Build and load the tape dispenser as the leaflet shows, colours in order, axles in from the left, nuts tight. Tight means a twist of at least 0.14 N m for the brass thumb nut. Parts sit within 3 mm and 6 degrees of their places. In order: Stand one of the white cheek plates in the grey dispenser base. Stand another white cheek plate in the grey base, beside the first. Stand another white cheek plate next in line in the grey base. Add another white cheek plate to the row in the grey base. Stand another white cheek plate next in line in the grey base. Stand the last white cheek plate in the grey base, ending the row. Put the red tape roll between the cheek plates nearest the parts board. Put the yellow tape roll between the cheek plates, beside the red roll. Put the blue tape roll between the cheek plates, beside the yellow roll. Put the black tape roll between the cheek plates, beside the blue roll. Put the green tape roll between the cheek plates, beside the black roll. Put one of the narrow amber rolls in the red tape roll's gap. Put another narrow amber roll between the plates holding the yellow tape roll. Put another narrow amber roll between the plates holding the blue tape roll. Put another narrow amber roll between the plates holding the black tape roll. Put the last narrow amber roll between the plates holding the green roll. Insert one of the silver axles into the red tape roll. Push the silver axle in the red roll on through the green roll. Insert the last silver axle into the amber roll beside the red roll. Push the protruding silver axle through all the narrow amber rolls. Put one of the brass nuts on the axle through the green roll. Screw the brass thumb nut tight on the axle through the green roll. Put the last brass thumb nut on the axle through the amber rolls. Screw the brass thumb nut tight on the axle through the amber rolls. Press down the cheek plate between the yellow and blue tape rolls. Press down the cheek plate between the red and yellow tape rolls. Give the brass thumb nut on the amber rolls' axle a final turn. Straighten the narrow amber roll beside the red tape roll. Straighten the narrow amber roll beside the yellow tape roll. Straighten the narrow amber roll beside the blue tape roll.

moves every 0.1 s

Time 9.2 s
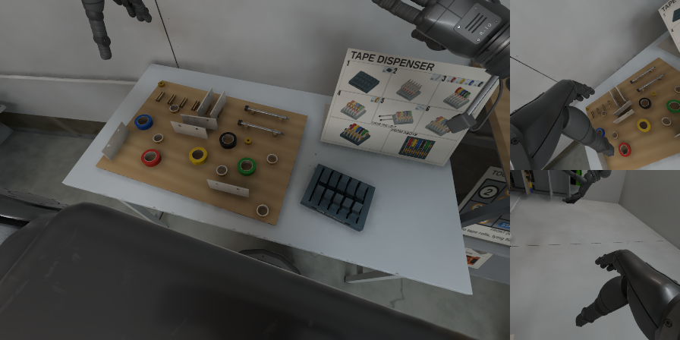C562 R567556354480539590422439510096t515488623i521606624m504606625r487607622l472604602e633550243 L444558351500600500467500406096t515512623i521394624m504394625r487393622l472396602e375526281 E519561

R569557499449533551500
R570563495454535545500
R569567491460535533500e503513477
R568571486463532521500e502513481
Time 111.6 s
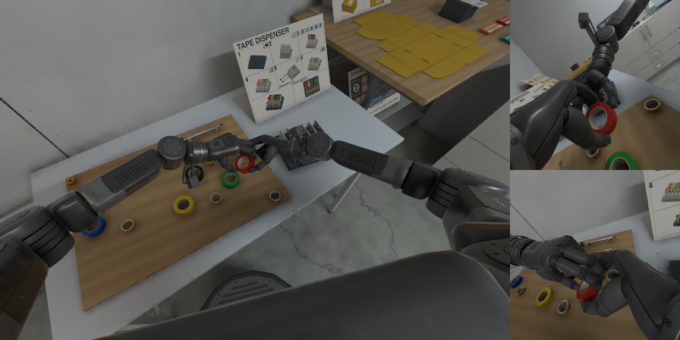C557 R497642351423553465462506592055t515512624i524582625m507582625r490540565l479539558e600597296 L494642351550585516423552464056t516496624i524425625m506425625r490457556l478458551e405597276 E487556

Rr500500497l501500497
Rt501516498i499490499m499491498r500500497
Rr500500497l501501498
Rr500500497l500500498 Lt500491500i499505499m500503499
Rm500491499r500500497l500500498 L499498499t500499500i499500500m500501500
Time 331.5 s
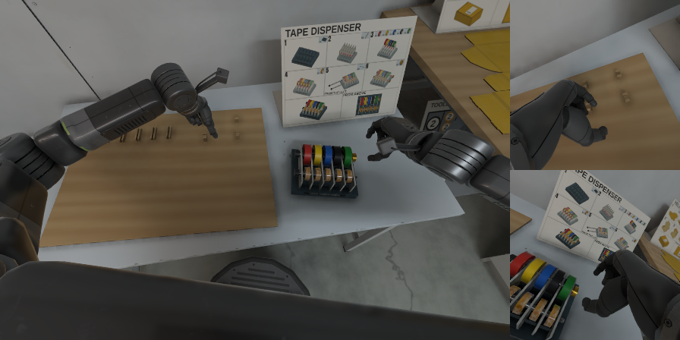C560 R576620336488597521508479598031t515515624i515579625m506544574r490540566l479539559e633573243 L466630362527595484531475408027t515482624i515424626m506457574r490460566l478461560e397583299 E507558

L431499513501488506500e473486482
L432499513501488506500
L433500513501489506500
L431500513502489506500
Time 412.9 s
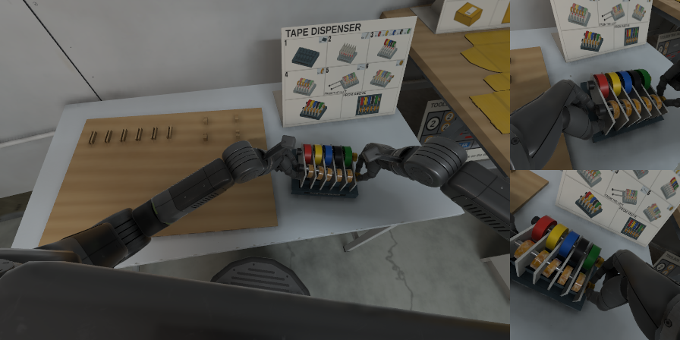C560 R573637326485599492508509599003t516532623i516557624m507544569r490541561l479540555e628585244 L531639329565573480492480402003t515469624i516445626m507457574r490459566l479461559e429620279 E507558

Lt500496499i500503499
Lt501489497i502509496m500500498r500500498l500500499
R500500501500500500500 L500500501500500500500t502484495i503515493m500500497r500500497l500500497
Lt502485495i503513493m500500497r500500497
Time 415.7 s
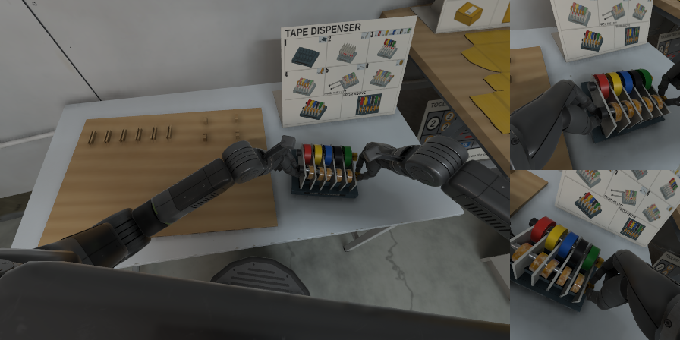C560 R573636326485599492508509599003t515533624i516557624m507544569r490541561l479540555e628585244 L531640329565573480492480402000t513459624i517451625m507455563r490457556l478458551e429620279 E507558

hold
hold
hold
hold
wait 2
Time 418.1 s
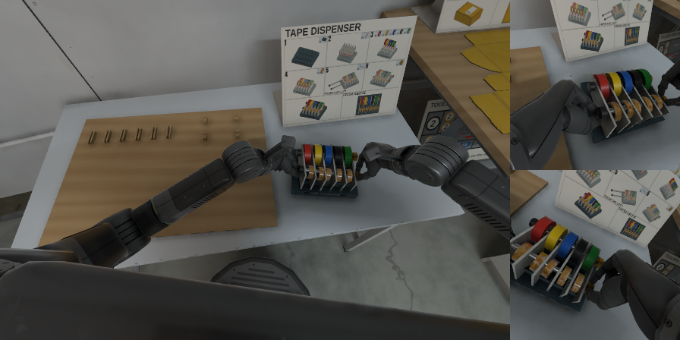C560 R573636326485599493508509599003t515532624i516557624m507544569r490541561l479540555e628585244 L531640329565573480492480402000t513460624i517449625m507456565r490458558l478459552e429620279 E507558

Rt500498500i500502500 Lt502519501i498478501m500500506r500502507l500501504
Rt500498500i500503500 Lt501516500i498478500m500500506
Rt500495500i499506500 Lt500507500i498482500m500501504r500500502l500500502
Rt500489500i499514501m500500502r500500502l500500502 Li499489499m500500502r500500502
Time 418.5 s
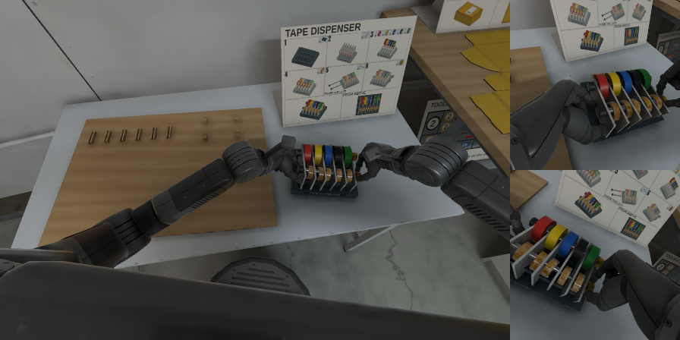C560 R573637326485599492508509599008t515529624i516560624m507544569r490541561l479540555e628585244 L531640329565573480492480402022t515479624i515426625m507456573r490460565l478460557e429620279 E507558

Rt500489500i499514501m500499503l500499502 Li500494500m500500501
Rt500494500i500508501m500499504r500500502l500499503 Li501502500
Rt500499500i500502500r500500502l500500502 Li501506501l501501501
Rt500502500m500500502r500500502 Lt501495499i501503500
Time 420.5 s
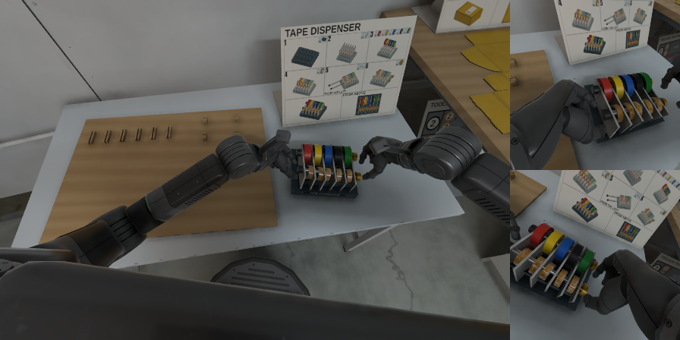C560 R574631326485599492508509599021t515521624i515572625m507543574r490540566l479539559e629583244 L527635330565573480492480402022t515479624i515427626m507456574r490460566l479461560e426619280 E507558

L489488503i500501499
L494493501
hold
hold
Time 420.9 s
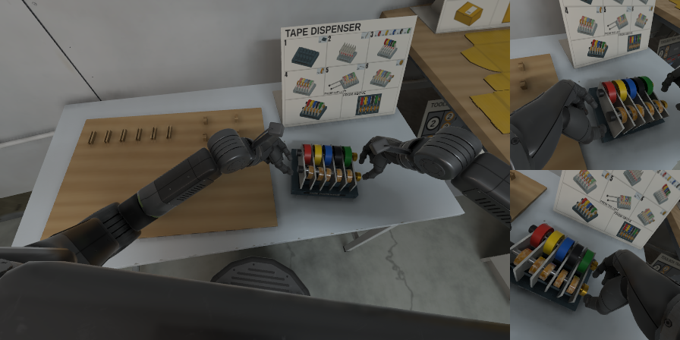C560 R574631326485599492508509599021t515521624i515572625m507543574r490540566l479539559e629583244 L524632331565573480492480402021t515479624i515428625m507456574r490460566l479461560e424618281 E507558

hold
L500489500t500495500i500503500
L502479499501502501500i500504500
L508474497505507506500t500495500
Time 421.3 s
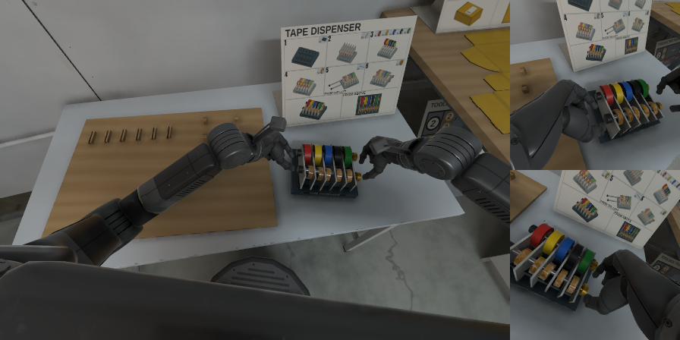C560 R574631326485599492508509599021t515521624i515572625m507543574r490540566l479539559e629583244 L525627331564574480490481402016t515474624i515431625m507456574r490460566l479461560e425617283 E507558

L516477494508512512500t500495500i500504500
L525484491512517517500t500496500i500504500
L530492489514521520500t500496500i500504500
L532497488516523521500t500496500i500504500
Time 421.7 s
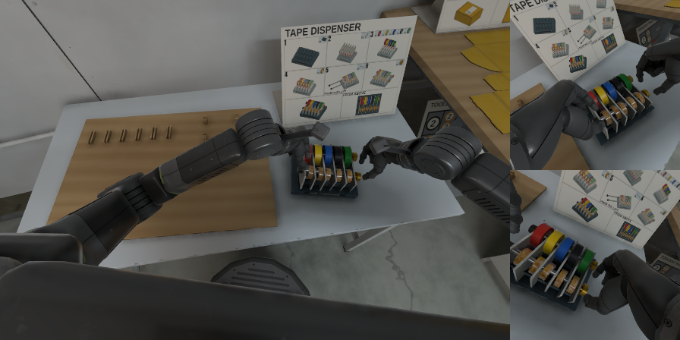C560 R574631326485599492508509599021t515521624i515572625m507543574r490540566l479539559e629583244 L535622327538591481468494405009t515470624i515435625m507456574r490460566l479461560e435610295 E507558

L532497488516522521500t500496500i500504500e538475530
L531498487516522521500t500495500i500504500
L528500488515520520500t500495500i500504500
L521506491511515515500t500495500i500504500
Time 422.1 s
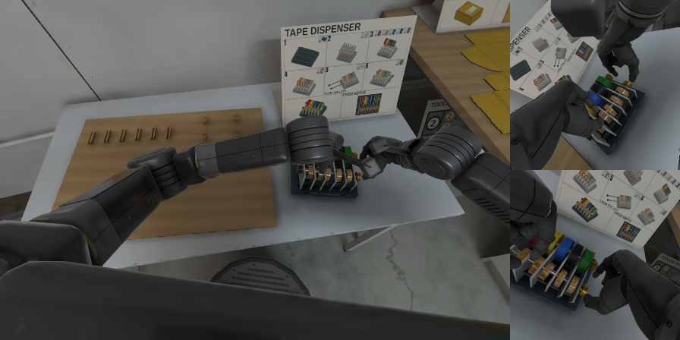C560 R574631326485599492508509599021t515521624i515572625m507543574r490540566l479539559e629583244 L546623322506600496442500419001t515464625i516440625m507456574r490460566l479461560e451600306 E507558

L513510494506510509500t500495500i501504500
L505511497503505504500t500495500i501505500
L501508498t500495500i501504500
L499505499500500499500i500505500
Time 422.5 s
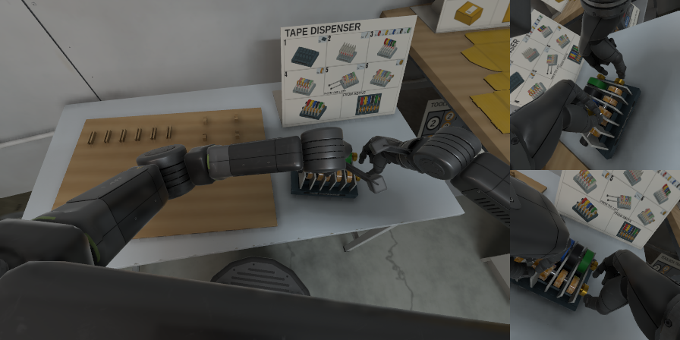C560 R574631326485599492508509599021t515521624i515572625m507543574r490540566l479539559e629583244 L548627322500600500437500423000t515458625i517445626m507456574r490460566l479461560e456599306 E507558

Li500505500
Lt500498499i500503499
Lt500492497i501507497m500500499r500500499l500500499
Lt500494498i501505498m500500497r500500498l500500498
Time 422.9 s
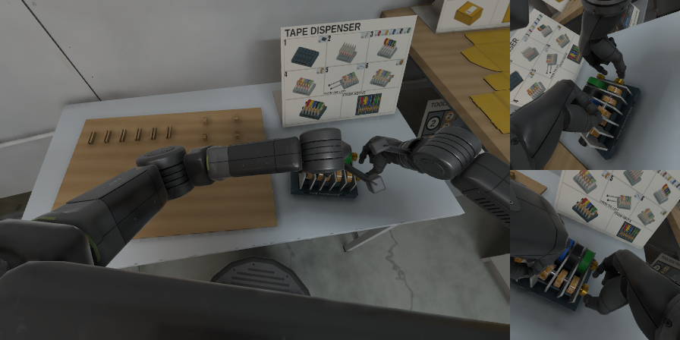C560 R574631326485599492508509599021t515521624i515572625m507543574r490540566l479539559e629583244 L548627322500600500437500422000t515459625i517449625m507456573r490460566l479461559e455599306 E507558

Lt500495499i500502499r500500497
Lt500497499i500499500m500500499r500500499
Lt500497499m500500502r500500501l501500501
hold
Lt500497499
Lr500500501l500500501
Lm499500501
hold
Lm500500501
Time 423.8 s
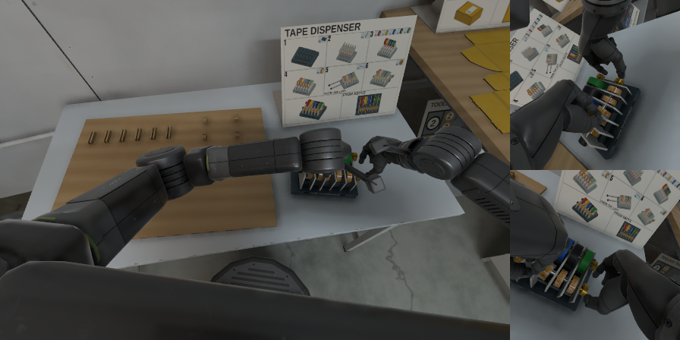C560 R574631326485599492508509599021t515521624i515572625m507543574r490540566l479539559e629583244 L548627322500600500437500422000t514461625i517449625m506456574r490460566l479461559e455599306 E507558

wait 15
L499500499
L499503499t500497499
L499506499
L499508499
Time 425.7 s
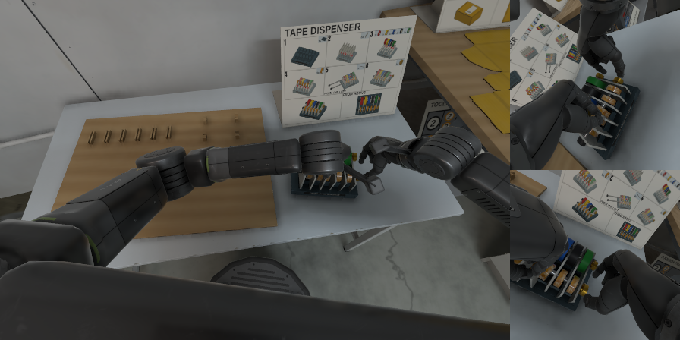C560 R574631326485599492508509599021t515521624i515572625m507543574r490540566l479539559e629583244 L548629322500600500437500422000t514461625i517449625m506456574r490460566l479461559e455600306 E507558

L499507499
L499504500
hold
L498500500
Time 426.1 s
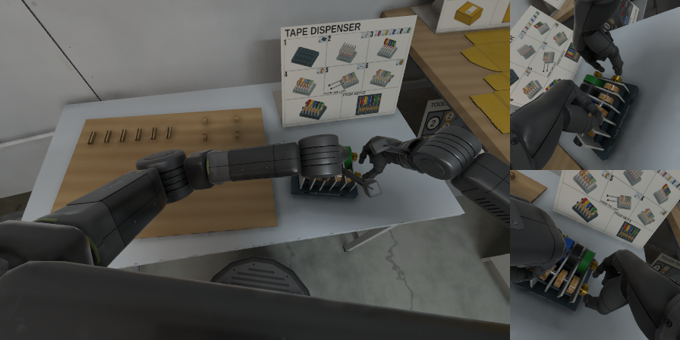C560 R574631326485599492508509599021t515521624i515572625m507543574r490540566l479539559e629583244 L548631321500600500437500422000t514461625i517449625m506456574r490460566l479461559e455601305 E507558

hold
L499500500
Lt500496499
Li501500500
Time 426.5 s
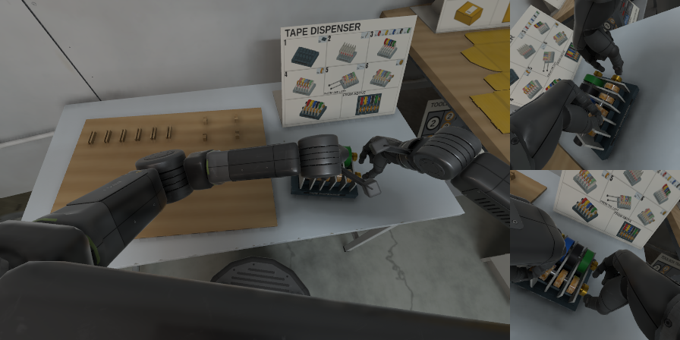C560 R574631326485599492508509599021t515521624i515572625m507543574r490540566l479539559e629583244 L548631322500600500437500422000t514461625i517449625m506456574r490460566l479461559e455601305 E507558

Lm500500499
Lt501495499
L499500500
L499501501i499501500
L499501502
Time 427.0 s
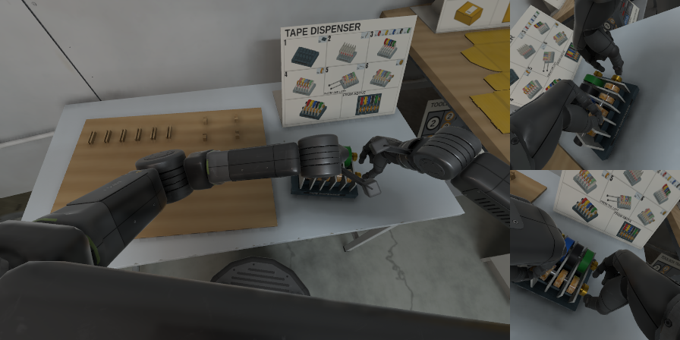C560 R574631326485599492508509599021t515521624i515572625m507543574r490540566l479539559e629583244 L548631322500600500437500422000t515461625i518449626m506456574r490460566l479461559e455601305 E507558

L499501503t501489497i500507498r500500499l500500499
L499502504t502484495i502513495m500500497r500500497l501500497
L499503505t502483494i503515494
L499503504m500500497r500500497l501499497
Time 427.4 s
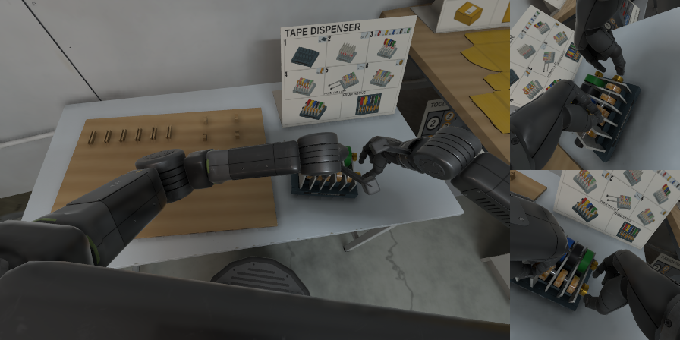C560 R574631326485599492508509599021t515521624i515572625m507543574r490540566l479539559e629583244 L548631323501600500437500422000t514459625i518450625m506456571r490460563l479461557e455601305 E507558

L499504502m500500497r500500497l500500498
L500504501t502484494m500500497l500500498
L499504500500500501500m500500497r500500497l500500498
Lm500500497l500499498
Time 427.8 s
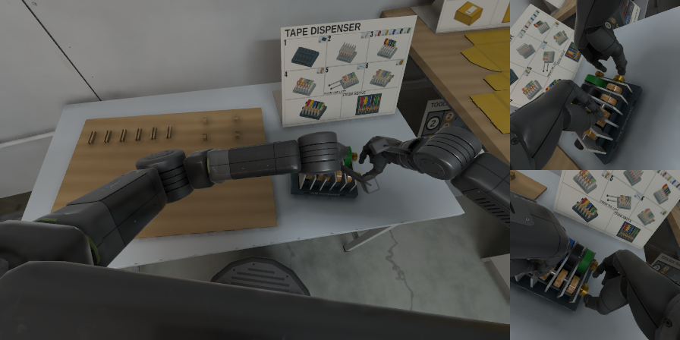C560 R574631326485599492508509599021t515521624i515572625m507543574r490540566l479539559e629583244 L549632324500600500437500422000t511453623i521454624m506456568r490460560l479461554e455601305 E507558

Lt506489496m500500497r500499498
Ll500499498
Lm500499498r500499499
Lr500499499l500499499
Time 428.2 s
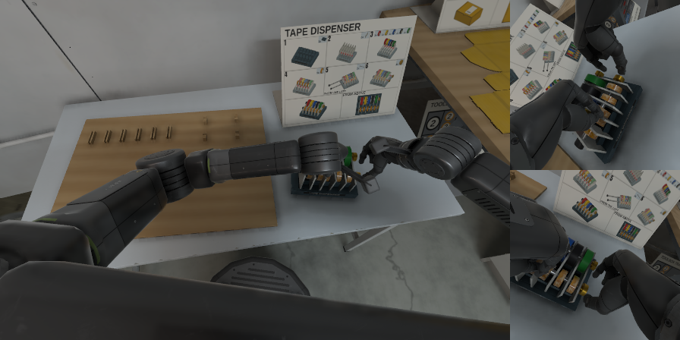C560 R574631326485599492508509599021t515521624i515572625m507543574r490540566l479539559e629583244 L548632324500600500437500422000t511452622i521454624m506456565r490459558l478459552e455601305 E507558

hold
Lr500499499
Lt506485495i499513494
Lm500500499r499499499
Lt507485495l500500499
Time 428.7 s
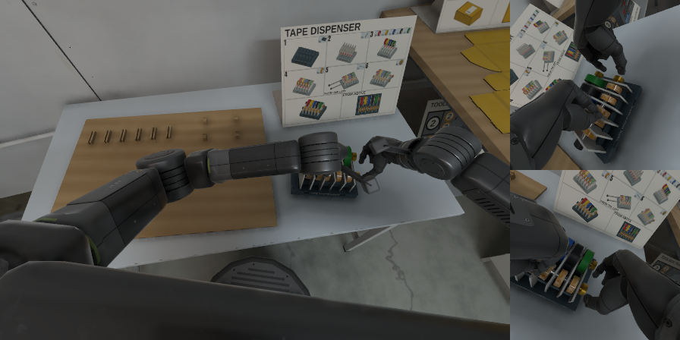C560 R574631326485599492508509599021t515521624i515572625m507543574r490540566l479539559e629583244 L548632324500600500437500422000t507452623i517454624m506455564r490458557l478459552e455601305 E507558

Lt509484495r500499499
L499502500t509486496i502511495
L499499500t509494498i501505497m500500502r500500502l501501502
L498495500500499500500t508505501i499495501m500503505r500501504l501502505
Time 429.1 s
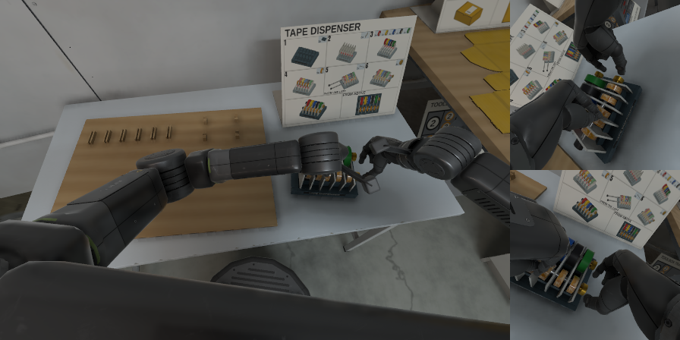C560 R574631326485599492508509599021t515521624i515572625m507543574r490540566l479539559e629583244 L548632324499600500437500422000t508451623i519454624m506454564r490457557l478459551e455601305 E507558

L499490499501498499500t507511501i498490501m500503509r500502505l501502507
L499486496504495498500i498491502r500501504l500501506
L498488490509488496500m500500505
L497494484514481495500r500500502e510510490
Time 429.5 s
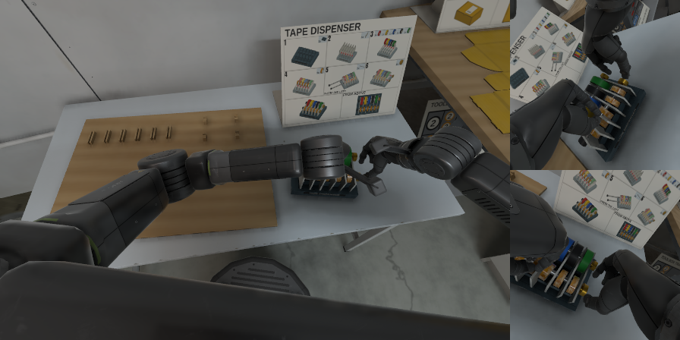C560 R574631326485599492508509599021t515521624i515572625m507543574r490540566l479539559e629583244 L548628322502600506444506417000t513461624i516446625m506457573r490459562l478461559e456601304 E507558

L497497481517476493500r500500502e516509488
L497498480519474493500r500500502e522509486
L497499480520474492500r500500502
L497503483518478493500e524517474
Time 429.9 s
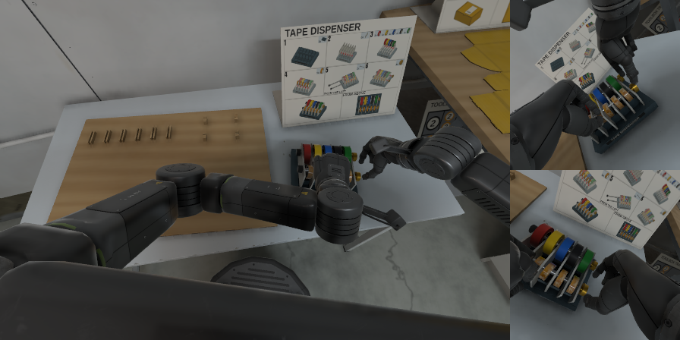C560 R574631326485599492508509599021t515521624i515572625m507543574r490540566l479539559e629583244 L547627316506594533478533408000t515462624i516445626m506457574r490459565l478461559e464606298 E507558

L498510488516485495500r500501501e515520472
L498516492513492497500e506519473
L498520495512497499500e499518476
L499521496511499499500e496516478
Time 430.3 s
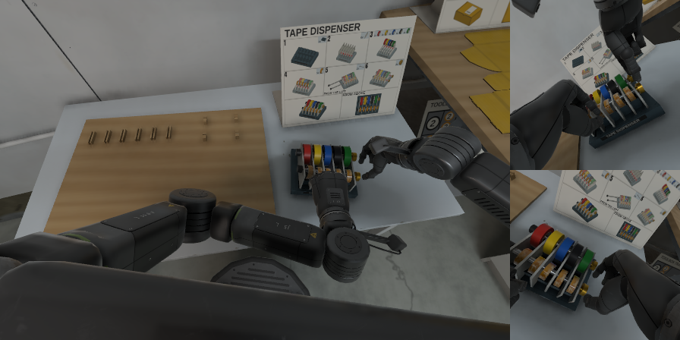C560 R574631327485599492508509599021t515521624i515572625m507543574r490540566l479539559e628583244 L547632313505585552493552415000t515462624i516445626m506457574r490460566l478461559e466614288 E507558

L499523497511500499500e495515478
L499520497510500499500e496513480
L498515498507500499500e497510485
L499510498504501500500e498506490
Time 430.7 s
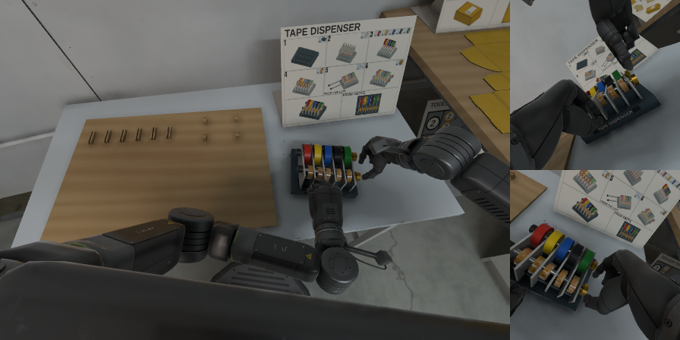C560 R574631326485599492508509599021t515521624i515572625m507543574r490540566l479539559e628583244 L546641312505578563494563423000t515462624i516445626m506457574r490460566l478461559e465619280 E507558

Le499502495
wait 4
L499499501
hold
L499500501
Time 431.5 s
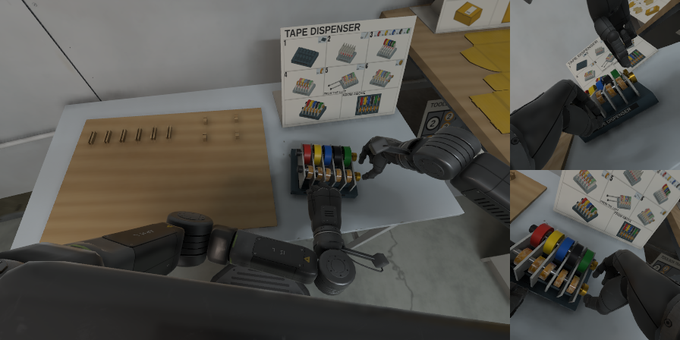C560 R574631327485599492508509599021t515521624i515572625m507543574r490540566l479539559e629583244 L547642312506577564493564424000t515462624i516445626m506457574r490460566l478461559e464620279 E507558

hold
hold
L499499502500499500500
L499500504e500503494
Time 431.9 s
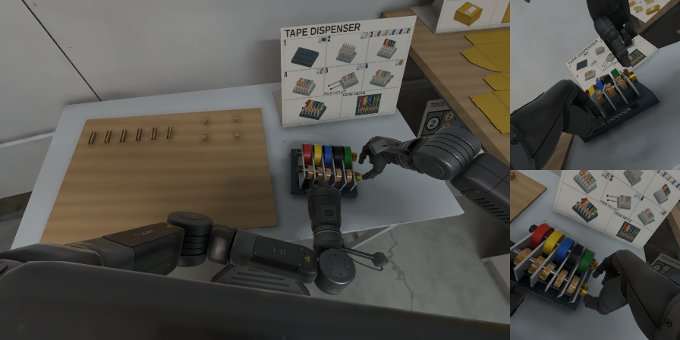C560 R574631327485599492508509599021t515521624i515572625m507543574r490540566l479539559e629583244 L546642313505577564494564424000t515462624i516445626m506457574r490460566l478461559e464620279 E507558

L499500505e500504492
L499500506e500504494
L500500506501500499500
L499500505
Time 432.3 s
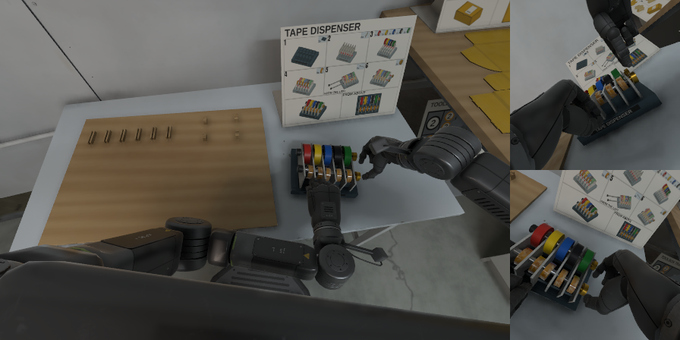C560 R574631326485599492508509599021t515521624i515572625m507543574r490540566l479539559e629583244 L547642315505576564494565424000t515462624i516446625m506457574r490460566l478461559e464621276 E507558

L499499505i500499500
L499499505
Li500496501
L499500503i499495501
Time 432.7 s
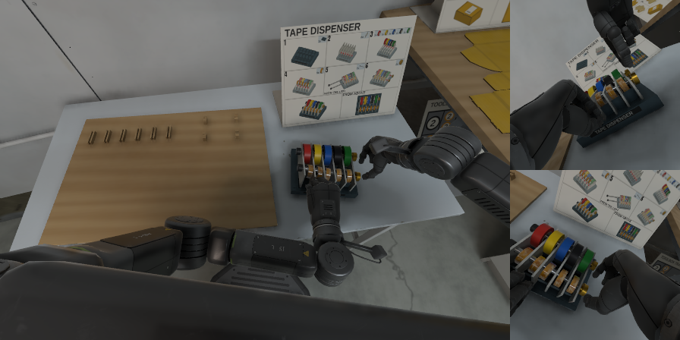C560 R574631326485599492508509599021t515521624i515572625m507543574r490540566l479539559e629583244 L547642316505576565494565424000t515462624i517447625m506457574r490460566l478461559e463621277 E507558

hold
L499501501i499494502
L499503501i499493502
L499504501i499493502
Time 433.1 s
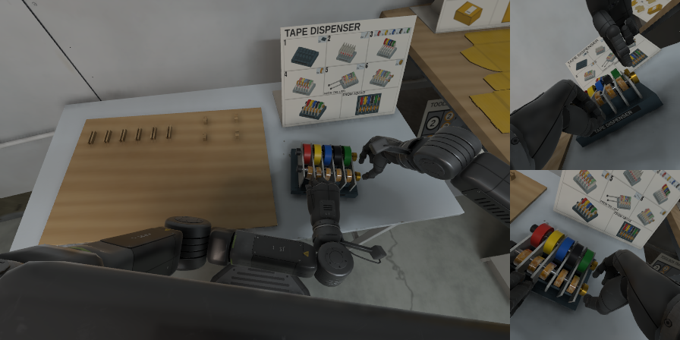C560 R574631327485599492508509599021t515521624i515572625m507543574r490540566l479539559e629583245 L547643316506576565494565424000t515462624i517447625m506457574r490460566l478461559e463621277 E507558

L499504502i499492502
L499503502i498492502
L499502502
Li498492502
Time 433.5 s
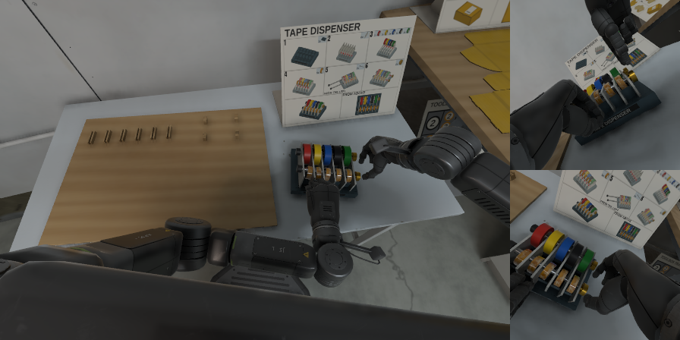C560 R574631327485599492508509599021t515521624i515572625m507543574r490540566l479539559e629583245 L547644316506576565494565424000t515462624i516446625m506457574r490460566l478461559e463621277 E507558

Li498491502
hold
Li498491503
L499500501i498491503
L498499499
L497498496i498490502
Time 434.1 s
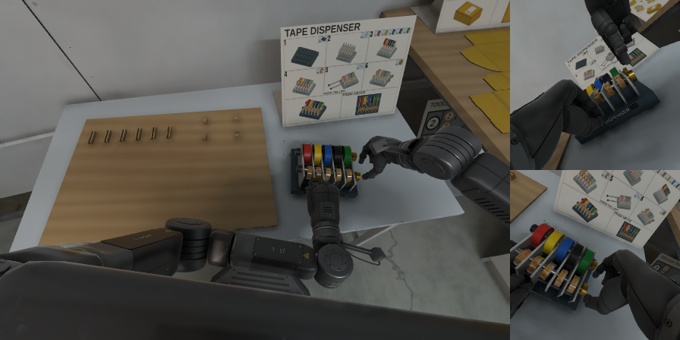C560 R574631327485599492508509599021t515521624i515572625m507543574r490540566l479539559e629583245 L547644315506576565494565424000t515462624i516444626m506457574r490460566l478461559e463621276 E507558

L495497493e498504491
L489497494e491507487
L482498497i500498500
L477498500i501506498
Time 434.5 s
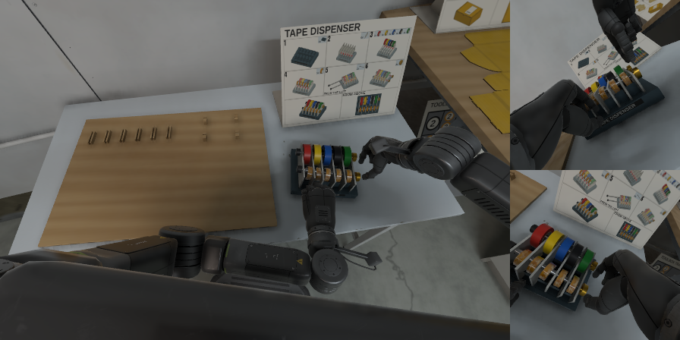C560 R574631327485599492508509599021t515521624i515572625m507543574r490540566l479539559e628583244 L542643313505576564494565424001t515462624i515436628m506457574r490460566l478461559e459624273 E507558

L476498502500500501500i501507498
L477499503
L480499504i501503499
L487499504
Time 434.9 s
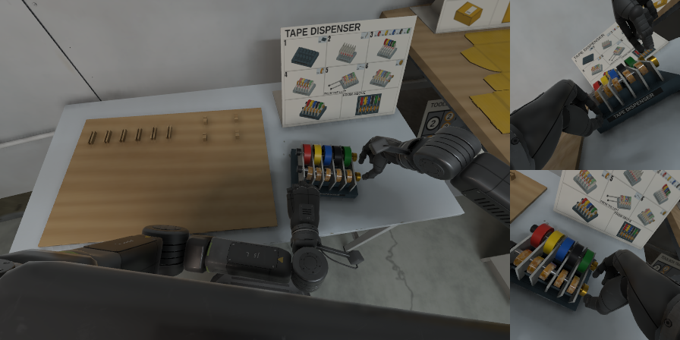C560 R574631326485599492508509599021t515521624i515572625m507543574r490540566l479539559e629583244 L533643314505576564494565424000t515462624i516443626m506457574r490460566l478461559e450624274 E507558

L494499504i500501500
hold
hold
hold
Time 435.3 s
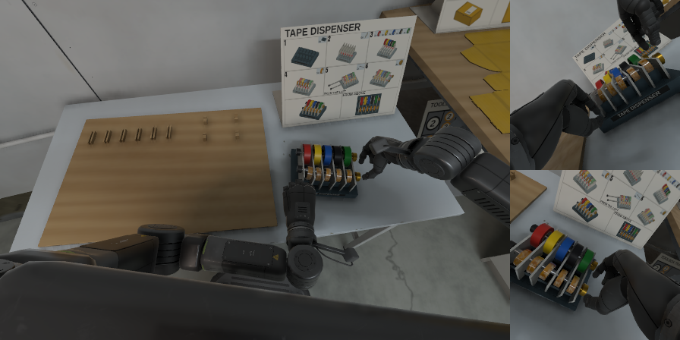C560 R574631326485599492508509599021t515521624i515572625m507543574r490540566l479539559e629583244 L532643315505576564494565424000t515462624i516444626m506457574r490460566l478461559e449624274 E507558

L503499500
L507499499
L513499498499500500500
L516499497e518499499
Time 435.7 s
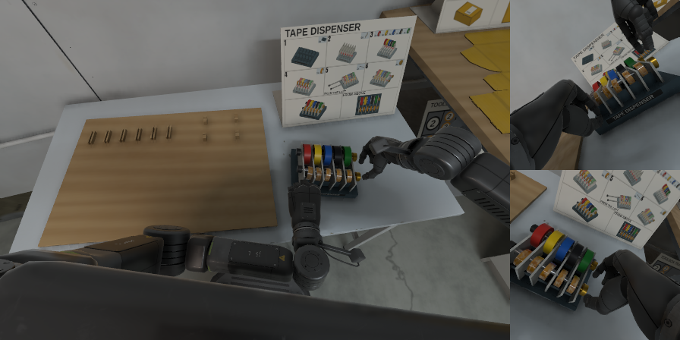C560 R574631326485599492508509599021t515521624i515572625m507543574r490540566l479539559e629583244 L536642314505577564494564423000t515462624i516444626m506457574r490460566l478461559e452624273 E507558

L515499497e516498500
L510499498
hold
L501499500500500499500
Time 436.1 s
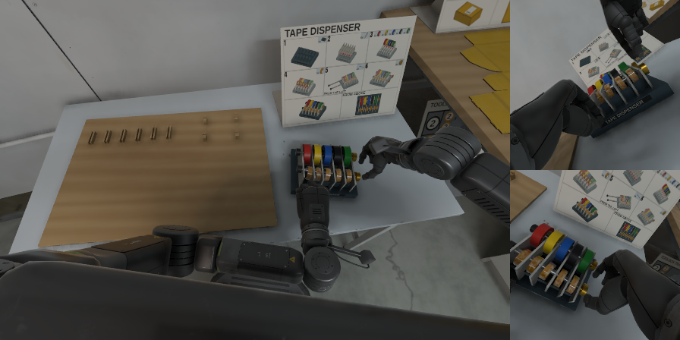C560 R574631327485599492508509599021t515521624i515572625m507543574r490540566l479539559e629583244 L540642314505577564494564423000t515462624i516444626m506457574r490460566l478461559e457624273 E507558

hold
hold
L498500502
L498500503
L498500505
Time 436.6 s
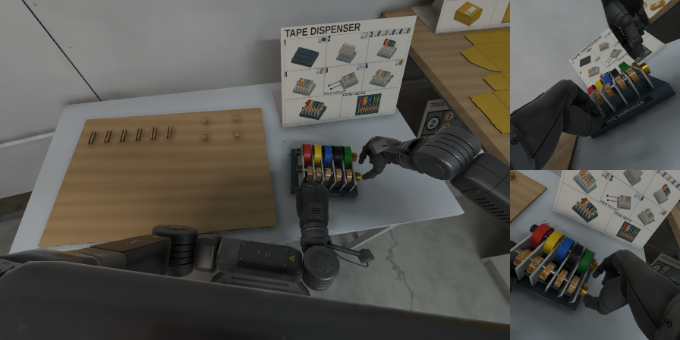C560 R574631327485599492508509599021t515521624i515572625m507543574r490540566l479539559e629583244 L540642314505577564494564423000t515462624i516444626m506457574r490460566l478461559e456624273 E507558

L498500506
L498500506
L499499504
L499499503
